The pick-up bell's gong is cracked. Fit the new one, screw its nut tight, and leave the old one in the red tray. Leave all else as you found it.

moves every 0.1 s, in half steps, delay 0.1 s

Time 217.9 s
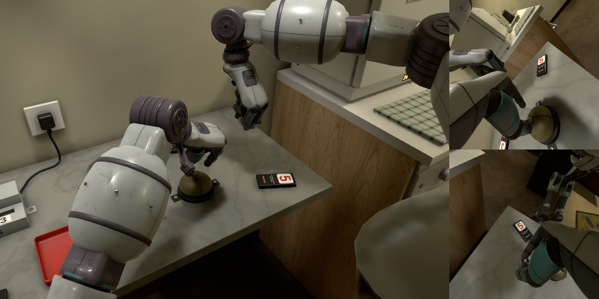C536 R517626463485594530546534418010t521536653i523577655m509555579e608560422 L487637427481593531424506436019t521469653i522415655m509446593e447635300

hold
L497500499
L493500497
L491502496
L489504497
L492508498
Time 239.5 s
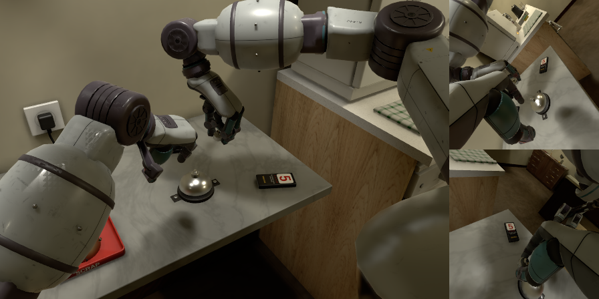C536 R499626442490599512581515443010t522536654i523577655m509555579e585555421 L471618400478593530432507427039t522482653i522401655m508446593e423618276

R453502447491468489500 L452486403496488498500
R455510450491468489500 L453484405496486498500e469492411
R463526459491470489500 L453486405496486498500e472490409
R474540474492474491500 L452486407496488498500e475490410
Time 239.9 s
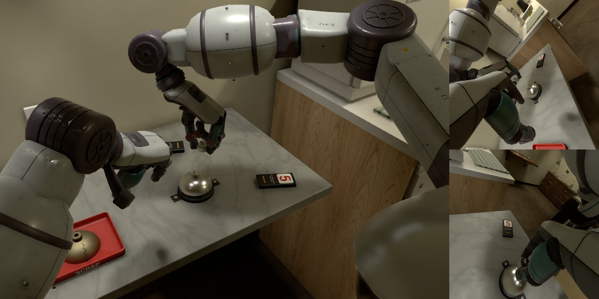C536 R490627431496600504593505463010t522536654i523577655m509555579e572555419 L461614380477594526440507421039t522482653i522401655m508446593e416619258

R487542487494484494500 L456488414496488498500
R495534496499494498500 L461488425496488498500
R500518500 L470490436496492498500
Rt500507498 L476492449497494499500
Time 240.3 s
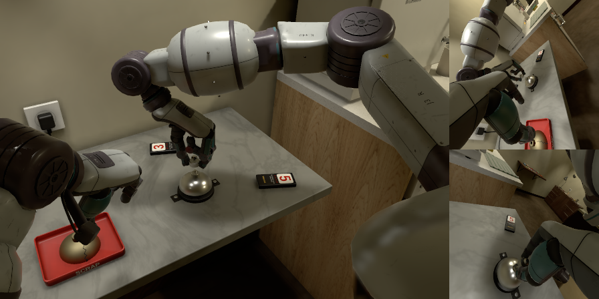C536 R486634427501600499597499475010t522536654i523577655m509555579e565558418 L452612361476594523447507415039t522482653i522401655m508446593e412617240

L484496470
hold
hold
hold
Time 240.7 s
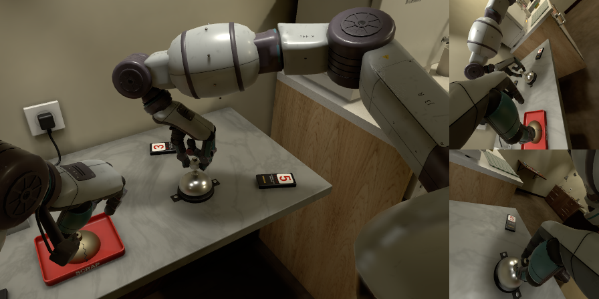C536 R486635427500600500597500475010t522536653i523577655m509555579e565558418 L448610354475595521449506414039t522482653i522401655m508446593e411617232

hold
hold
R499502498
R500506500
R500510500
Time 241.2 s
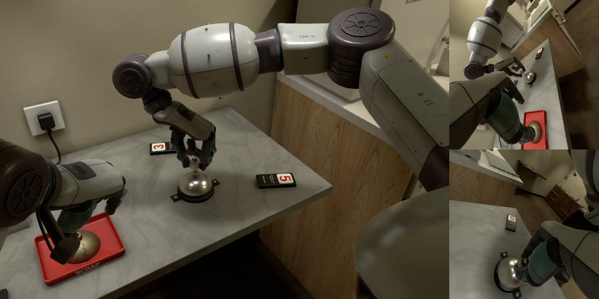C536 R486635427500600500597500475010t522536653i523577655m509555579e565558418 L448610354475595521449506414039t522482653i522401655m508446593e411617233

R500510500
R500508500
R500508500
R500508500
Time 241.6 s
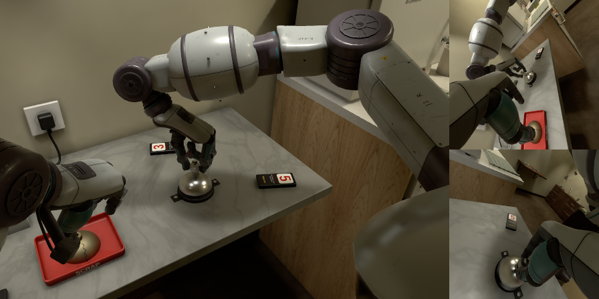C536 R486637427500600500597500475010t522536653i523577655m509555579e565559418 L448611354475595521449506414039t522482653i522401655m508446593e411617233

R500510500
R500510500
R500510500
R500498500t500509498i502491497
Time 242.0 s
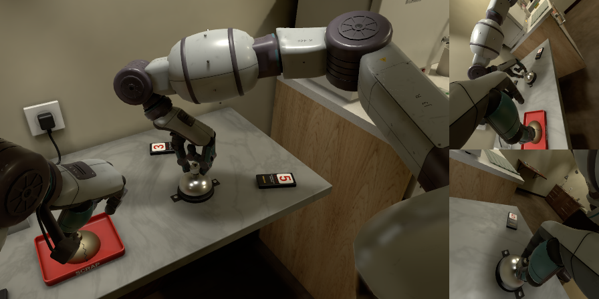C536 R486639427500600500597500475010t522536653i523577655m509555579e565560418 L448610354475595521449506414039t522482653i522401655m508446593e411617233

Ri501491498
Rm500500499
hold
hold
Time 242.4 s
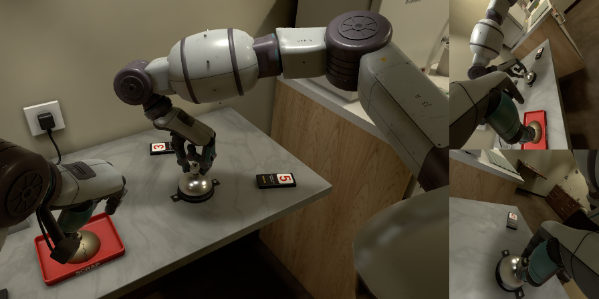C536 R486639427500600500597500475010t522536653i523577655m509555579e565560418 L448611354475595521449506414039t522482653i522401655m508446593e411617233

hold
R500500500500516500500t500506499i501493498
R499500498500536500500m500500501
R498502501498558501500
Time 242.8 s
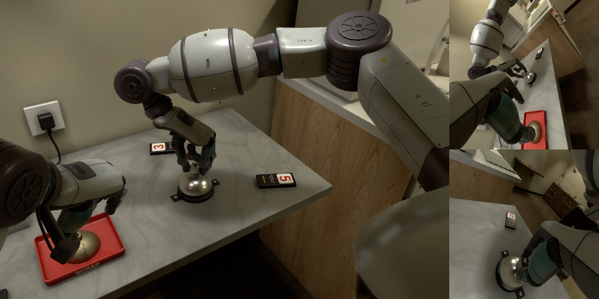C536 R486639427500600500595500467010t521536654i523577655m509555579e565560418 L448611354475595521449506414039t522482653i522401655m508446593e411617233

R497502499498576501500t501507498
R497502499498592501500
R497502499498602501500t501508498i501492498
R498500501498606501500t500510498i501490497
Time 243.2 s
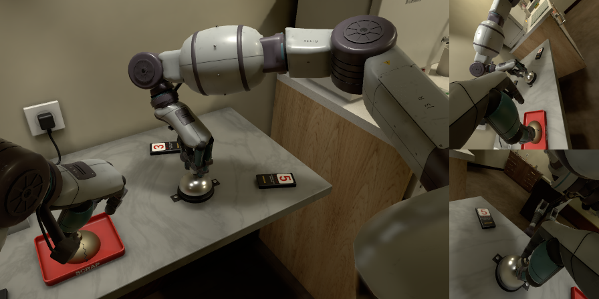C536 R486639427500600500562500421010t522536653i524577655m509555579e568562420 L448611354475595521449506414039t522482653i522401655m508446593e411617233

R500500500499608503500t501511498i502489497m500500499
R500500500499608503500t501512497i502487496
R501500502498608504500t501514496i502487496
R501502502498608504500t501515496i502486496
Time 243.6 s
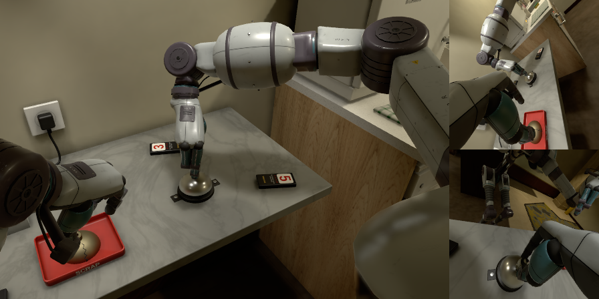C536 R486639427501600501489501401010t521536653i524576655m509555579e584563423 L448611354475595521449506414039t522482653i522401655m508446593e411617233

R500500500499606503500
R500500500499602503500
R500500500500596504500
R500500500500586504500
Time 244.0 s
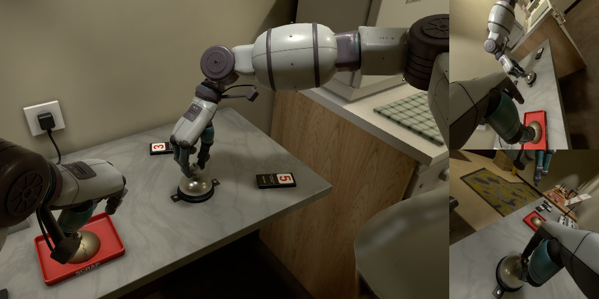C536 R486639427502600500424501435009t521536653i524576655m509555578e605561422 L448610354475595521449506414039t522482653i522401655m508446593e411617233

R502500499500576504500
R502502499502570503500
R502500499501562502500
R502500499503554501500
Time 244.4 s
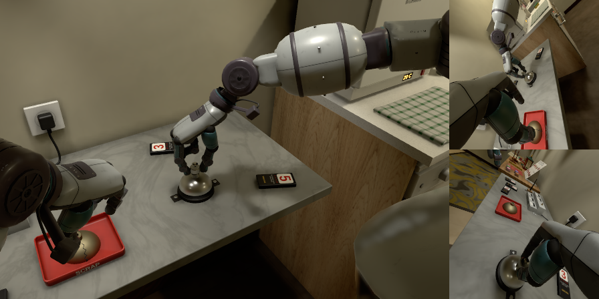C536 R486639428500600499401500484009t520536653i524576655m509555578e617554418 L448611354475595521449506414039t522482653i522401655m508446593e411617233

R499502498503548501500t504514496
R499502498503546501500e466404464
R500502500502546499500
R502500499502544499500e459418464
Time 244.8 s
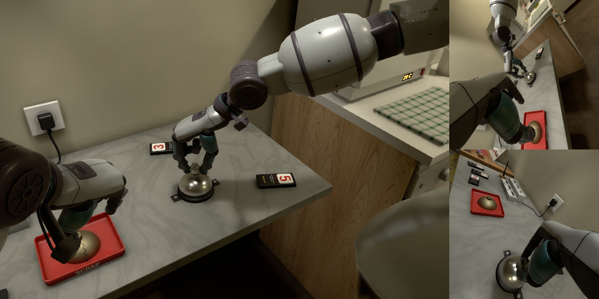C536 R486639428499600499402499520009t521536653i524576655m509555578e615539413 L448611354475595521449506414039t522482653i522401655m508446593e411617233

R502502499502544499500e481464484
R502502499502544499500e498506504
R502502499502544499500e505530516
R502502499502550499500e505546523
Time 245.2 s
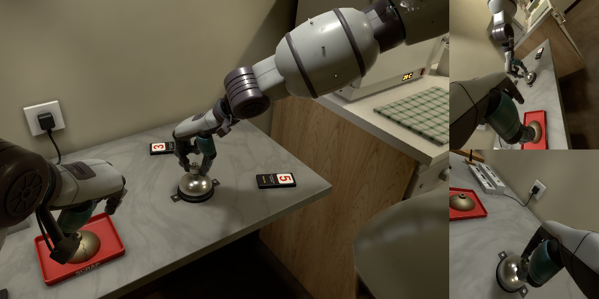C536 R486639428500600499413500550009t521536653i524576655m509555578e611530409 L448611354475595521449506414039t522482653i522401655m508446593e411617233

R501502497502568499500e489554528
R502500499502588499500e453528519
R502500499502600499500
R501502497502604496500
